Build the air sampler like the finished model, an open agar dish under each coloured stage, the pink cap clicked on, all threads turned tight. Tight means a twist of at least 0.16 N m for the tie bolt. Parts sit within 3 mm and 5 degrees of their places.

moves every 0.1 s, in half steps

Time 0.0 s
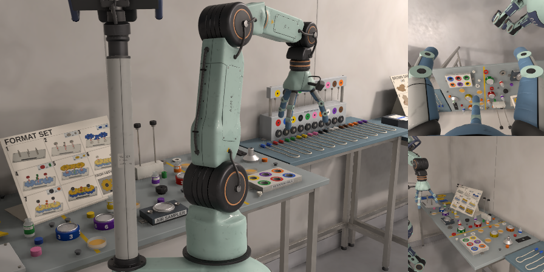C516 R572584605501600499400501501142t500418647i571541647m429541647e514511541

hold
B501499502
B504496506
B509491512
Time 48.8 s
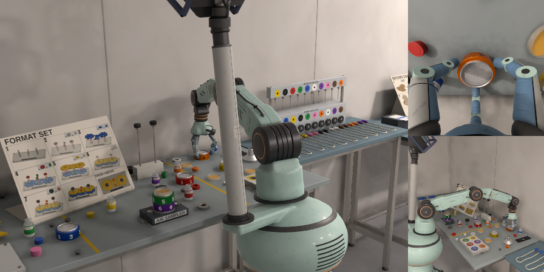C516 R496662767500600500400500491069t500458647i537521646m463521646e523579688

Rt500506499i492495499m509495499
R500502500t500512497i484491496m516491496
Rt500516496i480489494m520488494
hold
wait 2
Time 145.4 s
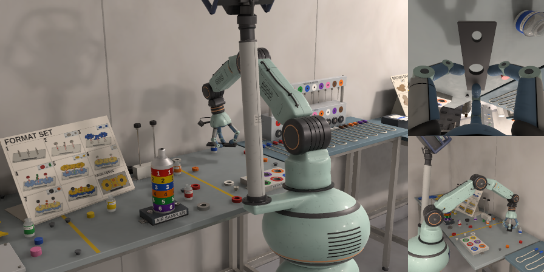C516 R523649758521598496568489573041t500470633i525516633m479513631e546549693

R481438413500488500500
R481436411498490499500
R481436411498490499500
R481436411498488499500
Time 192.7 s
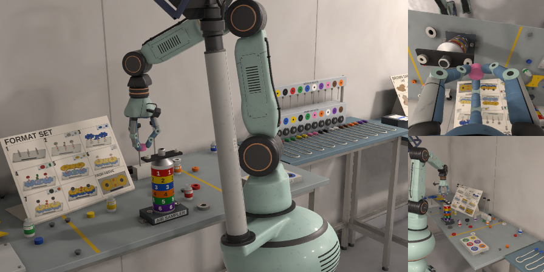C516 R454602610499600500402499482023t500481645i517510646m483510646e531509589

R578474557501514498500
R558482542501512498500
R535488526501510498500
R518492514
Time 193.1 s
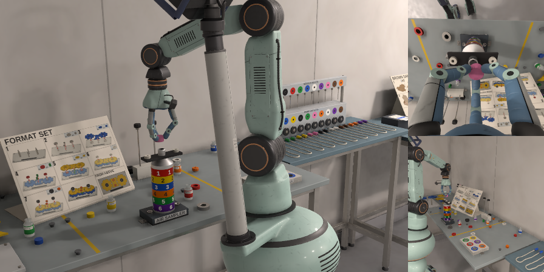C516 R465598618499600500401499490023t500481645i517510646m483510646e540508584

R508496508501504498500
R503498503501502498500m537481471
hold
hold
hold
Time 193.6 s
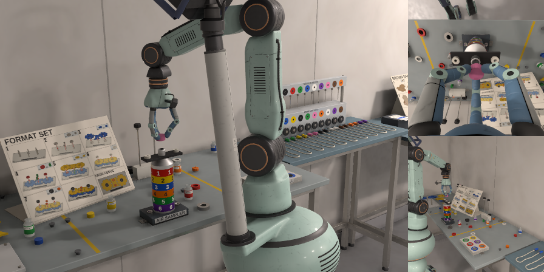C516 R466598618500600500400500491023t500482645i517510646m483510646e541508584

hold
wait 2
R502516501
R504530502
R502530501
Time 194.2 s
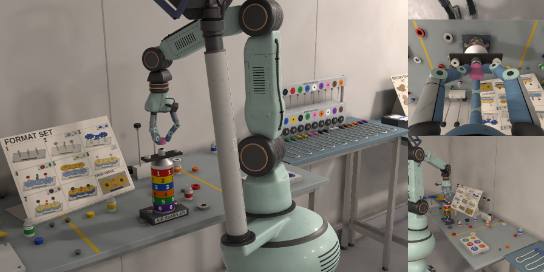C516 R466602619500600500400500491023t500482645i517510646m483510646e540508585

R500526500
R500520500
R500514500
R502512501
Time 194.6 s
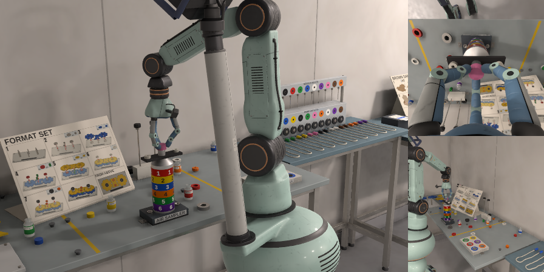C516 R466606619500600500400500491023t500482645i517510646m483510646e538508585

R500512500
hold
hold
hold
R500504500
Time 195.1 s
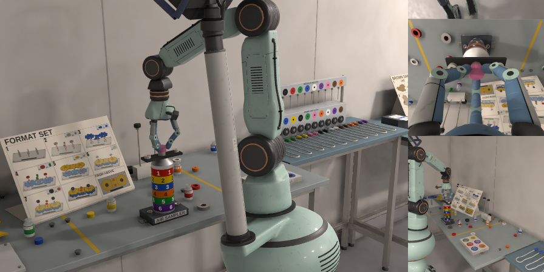C516 R466607619500600500400500491023t500482645i517510646m483510646e538508586

R500510500
R500510500
R500510500
R500512500
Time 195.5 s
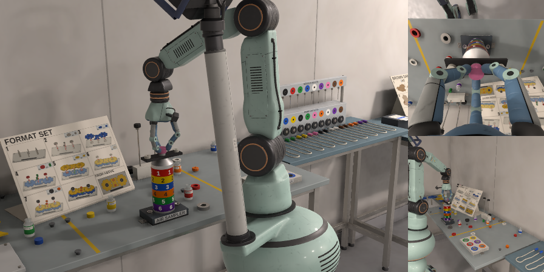C516 R466609619500600500400500491023t500482645i517510646m483510646e537508586

R500512500
R500514500
R500516500
hold
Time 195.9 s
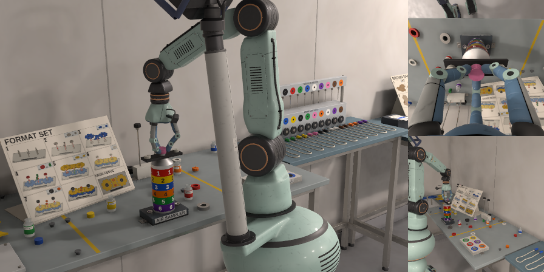C516 R466609619500600500400500491022t500482645i517510645m484510645e537508586

Rt500527484i465480472m535479472
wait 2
R500506500
R500498500t500521488i472484481m528484481
Rt500507497i489494495m511494495
R502500501t500499500i500501500m499500500
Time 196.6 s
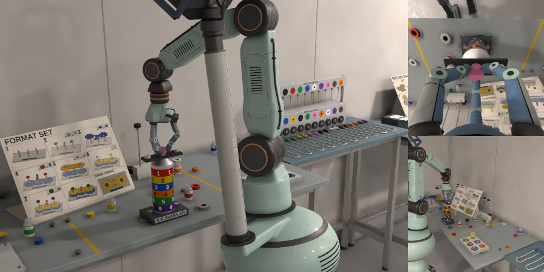C516 R466609619500600500400500491023t500481645i517510646m483510646e537508586

Rt500497500i502502500m498501500
Rt500496500i503502500m497502500
Rt500492501i506503500m494503500
R500500500i506503500m493503500
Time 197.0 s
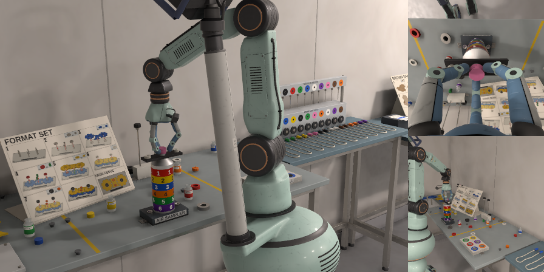C516 R466609619500600500400500491033t500476645i521512646m479512646e537508586

Ri504502500m496502500
hold
hold
R498480506t500498500m499501500
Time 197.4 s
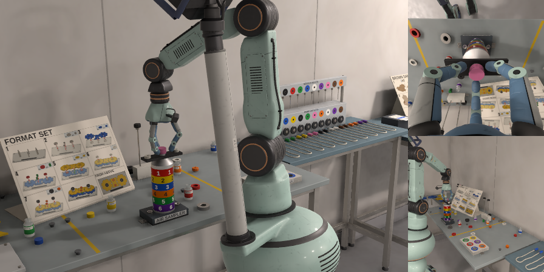C516 R466609619500600500400500491042t500472646i525514646m475514646e537508586

R494462513
R488462534
R481474555
R471486579
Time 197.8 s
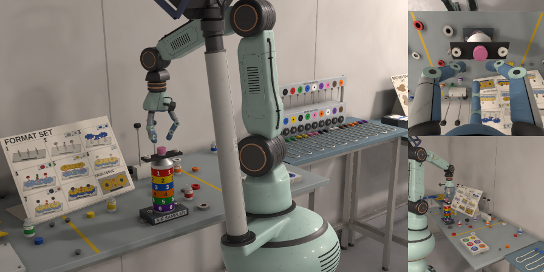C516 R463601628500600499400500491044t500470646i525514646m474515646e534508587

R464494593
R462498599
R464498600
R463498602
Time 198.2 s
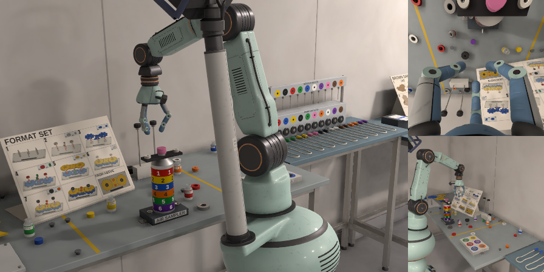C516 R455600650501600499400500491044t500470646i525514646m474515646e521511596

R463498602
R463498602
R464498600
R464500600
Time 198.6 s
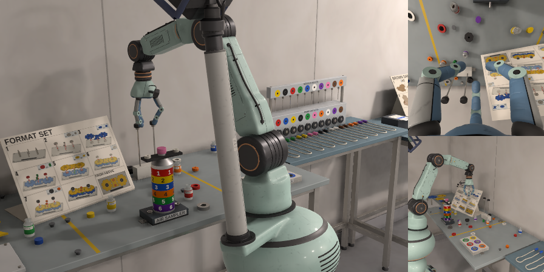C516 R447600672501600499400501491044t500470646i525514646m474515646e508519610

R462500599
R462498599
R462498599
R466498594
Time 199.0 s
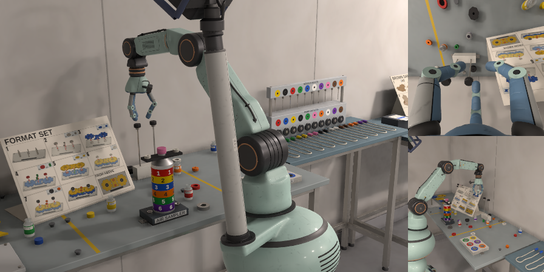C516 R439599693501600499400501491044t500470646i525514646m474515646e497532627

R467498586
R477500564
R485502539
R491498520
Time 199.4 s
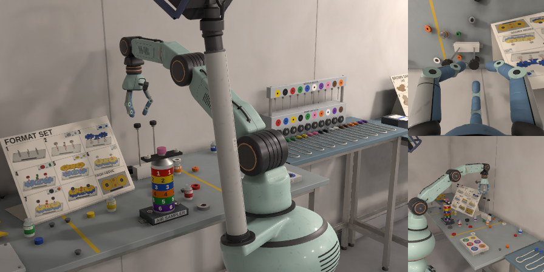C516 R435599706501600499400501491044t500470646i525514646m474515646e489549640

R496498509
R498500504
hold
hold
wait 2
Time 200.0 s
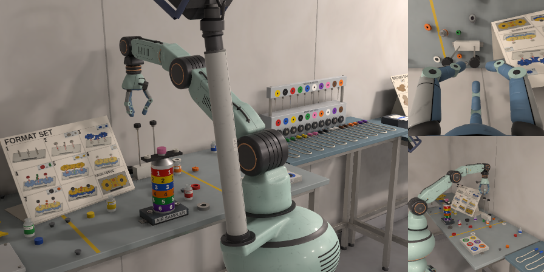C516 R434599707501600500400500491044t500470646i525514646m474515646e489552641

R500514504
R501530507501500503500
R502544505
R501548503t500505500i496498500m504497500
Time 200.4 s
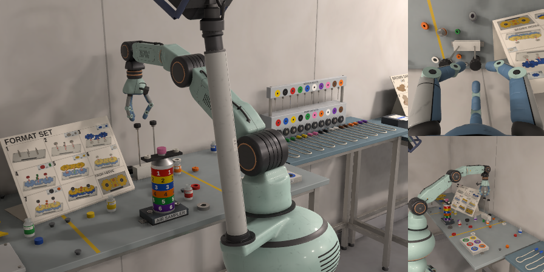C516 R435605708499600500400499491044t500470646i525514646m474515646e490550641

R499542502t500511500i491495500m509494500
R499530502t500511500i491495500m509494500
R500514500t500505500i496498500m504498500
Rt500504499i494497498m506497498
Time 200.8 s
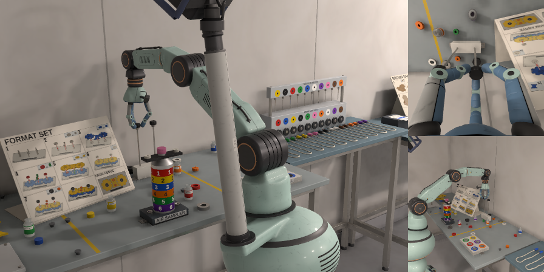C516 R435612708499600500400499491026t500480646i518510646m481510647e490550640

Rt500508496i488493494m512493494
Rt500514493i482490489m519490489
Ri483490490m518490490
Ri483491491
Rm517491491
hold
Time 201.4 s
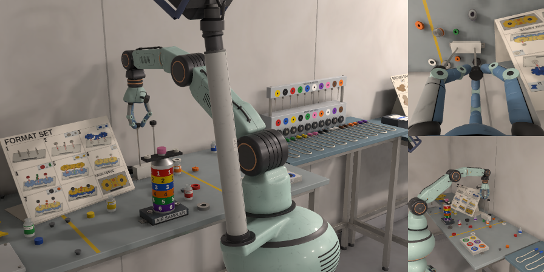C516 R435612708499600500400499491022t500482645i517509645m483509646e490550640

hold
R500476500
R501448498
R502422496
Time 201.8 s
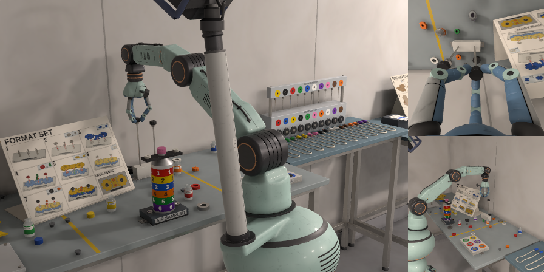C516 R435604708499600500400499491022t500482645i517509645m483509646e490550640

R505410489
R510418467
R515434445
R522444423
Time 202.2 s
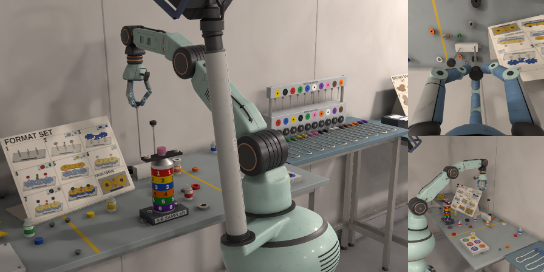C516 R437588699499600500400499491022t500482645i517509645m483509646e492543636

R526450409
R527450403
R526452404
R527452403
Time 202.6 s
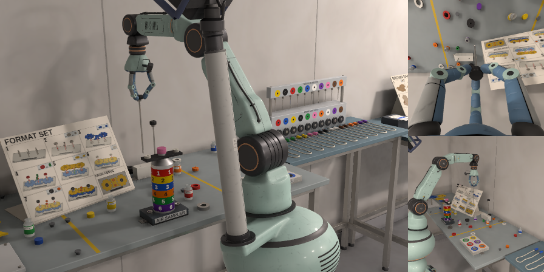C516 R443577678499600501400499491022t500482645i517509645m483509646e502524618

R527452403
R526452404
R526452404
R526452404
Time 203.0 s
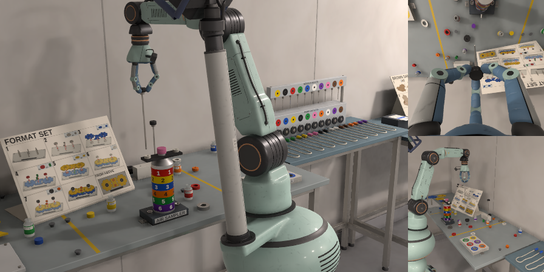C516 R449567657499600501400499491022t500482645i517509645m483509646e514514603

R526452404
R526452404
R525452406
R526452404
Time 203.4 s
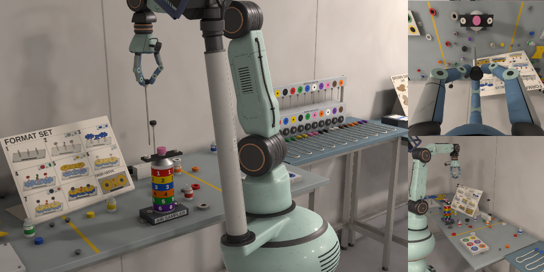C516 R454556636499600501400499491022t500482645i517509645m483509646e526509591

R526456404
R523472412
R520490424
R514508447
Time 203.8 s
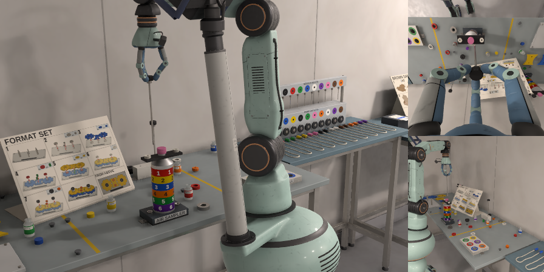C516 R459552618499600501400499491022t500482645i517509645m483509646e538508586

R507518468
R502514486
R501506494498498499500
R499502497
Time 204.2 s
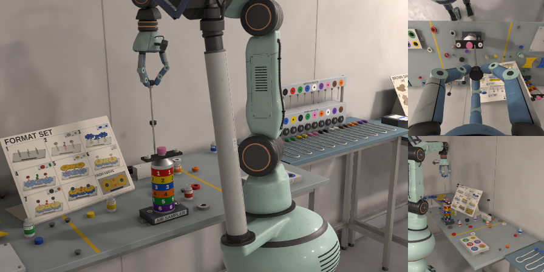C516 R460555615499600500400499491022t500482645i517509645m483509646e541508585

Rt500512495i483492491
R500500500
hold
hold
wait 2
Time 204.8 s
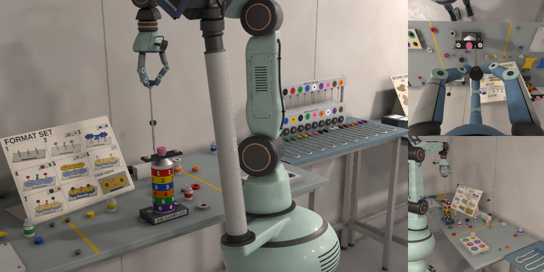C516 R460555614499600500400499490022t500482645i516509645m483509646e541508585

R488502493
R478504486
R476506485
R480506487
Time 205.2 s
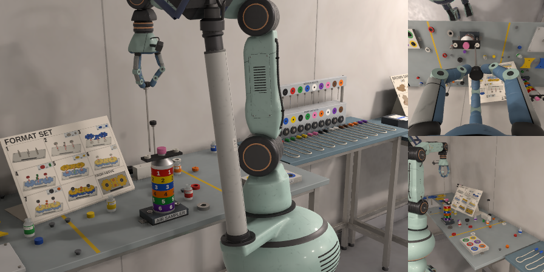C516 R456556612500600500400500490022t500482645i516509645m483509646e538508587

R488506493
R497508497
R500510500
R500508500
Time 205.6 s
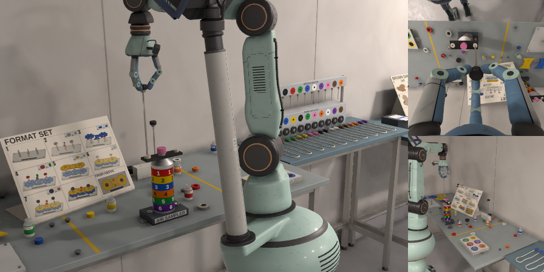C516 R455557611499600500400499490022t500482646i516509645m483509646e537508587

R500508500
R500508500
hold
Rm518492490
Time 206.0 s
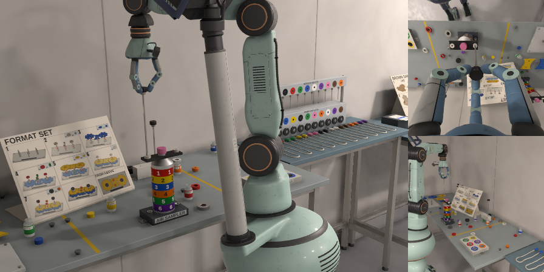C516 R455559611499600500400499490022t500482646i516509645m483509646e538508587

R500500500
hold
hold
R506504502499502502500
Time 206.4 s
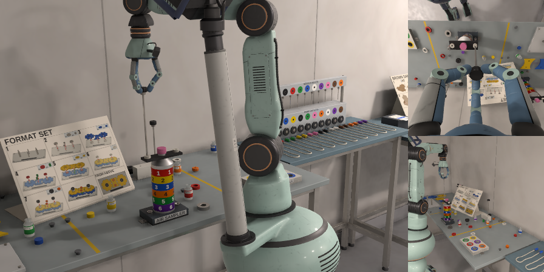C516 R455559611499600500400499490022t500482645i516509645m483510646e538508587

R508512506498502504500
R507522505498500504500
R504534502
R500554500
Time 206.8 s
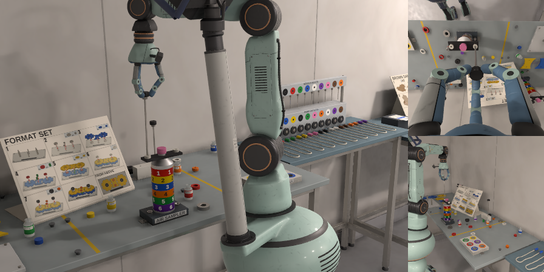C516 R456564612497600499400497491022t500482645i516509645m483510646e540508586

R498572499
R498582499
R500588500
R500590500
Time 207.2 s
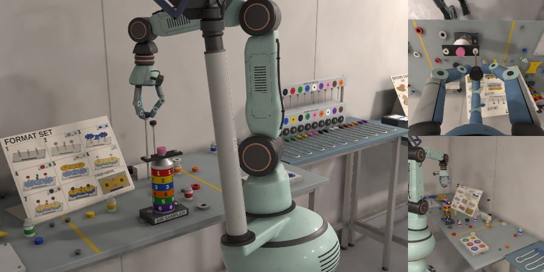C516 R456582612497600499400497491022t500482645i516509645m483510646e539508586

R500586500
R500576500
R503564499
R501548498
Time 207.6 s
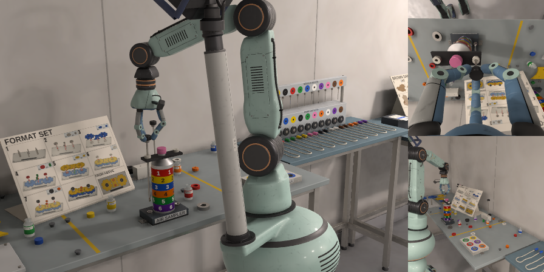C516 R456599612497600499400497491022t500482645i516509645m483510645e536508587

R500532500
R500516500
hold
hold
hold
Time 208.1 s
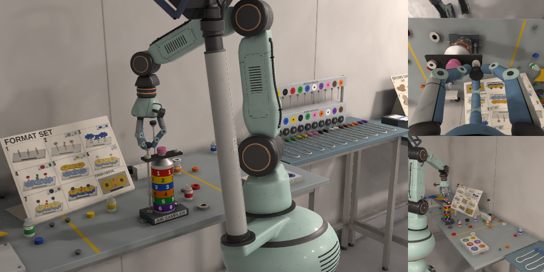C516 R456603612497600499400497491022t500482645i516509645m483510645e534508588

hold
R500502500498500499500t500512494i482493491
R501504503497500501500
R501506503
R502508501
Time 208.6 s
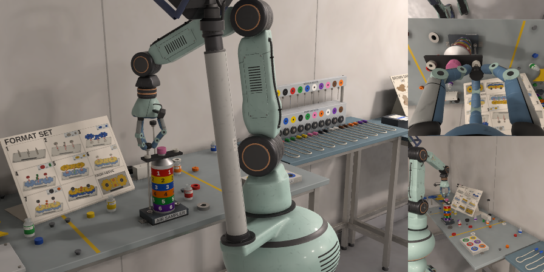C516 R456604612497600498400497491022t500482645i516510645m483510646e534508588

R500510500
R500510500
R500508500
R500506500
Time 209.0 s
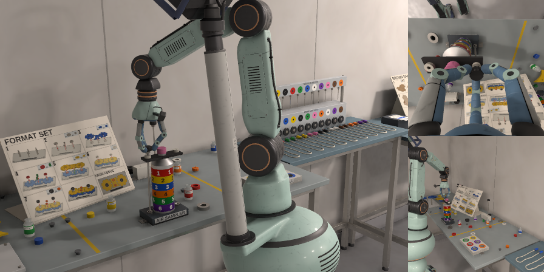C516 R456606612497600498400497491022t500482645i516510645m483510646e533508588

hold
hold
hold
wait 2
R499502497
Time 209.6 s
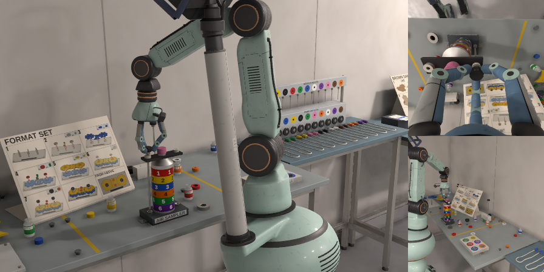C516 R456607612497600498400497491022t500482645i516510645m483510646e533508588

R498502495500508500500
R500502496498546499500
R499502497496586498500
R502502501495606496500t500509496i482491491m517490491
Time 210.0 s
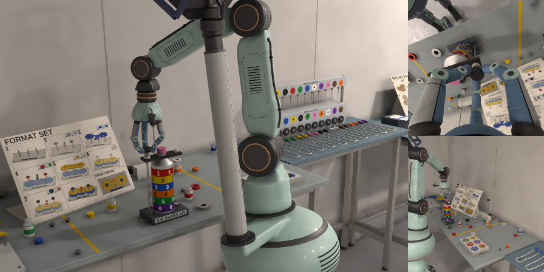C516 R456607611496600498406497534022t500483645i517510646m484510645e533508588

R501502503495610496500i481491490
R501502503495610496500
R502502501497612497500
R504502502497610497500
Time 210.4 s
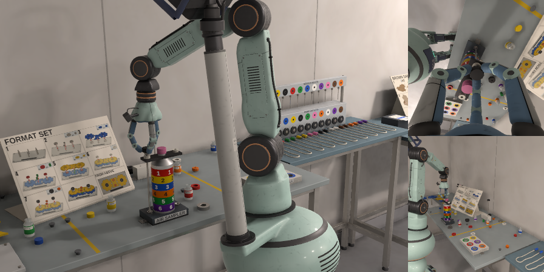C516 R456607611497600498461501592022t500482645i518509646m485510645e533508588

R503502503497610497500t500511494i480494490m514491492
R503502503495610496500
R504502502494608498500i479494490
R502502501497610497500
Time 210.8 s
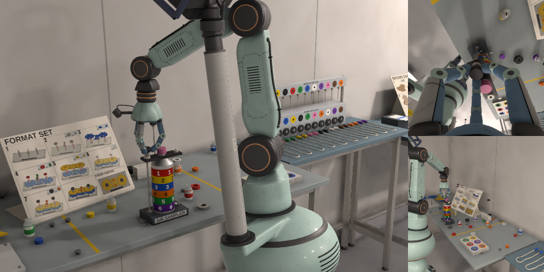C516 R456607611497600497541504591022t500481646i518509646m486509644e533508588

R502502501497610497500t500513494m512492494
R504500502497610497500
R504500502495610496500
R504502502495610496500
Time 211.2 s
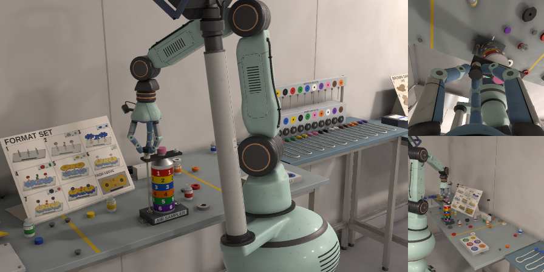C516 R455607611497600497595504531021t500480646i516509645m485508645e533508588

R504500502497604497500
R504498502498564499500t500514493i483493491m514493492
R504496502500522500500
R504494502500504500500i485492491
